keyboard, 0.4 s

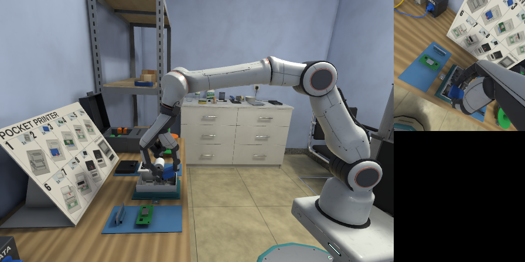R -87 342 636, 37 93 2, -93 37 -3, 35, tips 22 38 177, 33 94 178, 8 94 178, -14 60 80, -31 59 72. Camera 426, 1 30 95, 100 -4 0

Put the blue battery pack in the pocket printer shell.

> f10 w2 q1 x15
